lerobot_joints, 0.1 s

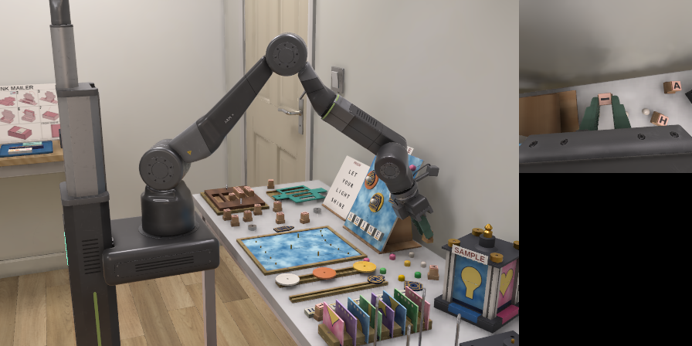R joints 26 54 69 22 31 142, 671 -315 80, 50 -3 -87, -6 -100 0, 19. Torso joints 463. Base. Camera -217 -1478 653, 33 90 -28, 94 -35 -1
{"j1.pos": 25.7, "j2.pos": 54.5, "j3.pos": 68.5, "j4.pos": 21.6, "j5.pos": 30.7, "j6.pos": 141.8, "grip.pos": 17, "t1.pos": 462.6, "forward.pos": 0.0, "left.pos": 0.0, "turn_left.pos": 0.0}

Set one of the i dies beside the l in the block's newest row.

{"j1.pos": 26.9, "j2.pos": 48.7, "j3.pos": 72.5, "j4.pos": 26.2, "j5.pos": 35.4, "j6.pos": 130.8, "grip.pos": 0, "t1.pos": 462.6, "forward.pos": 0.1, "left.pos": 0.0, "turn_left.pos": 0.0}
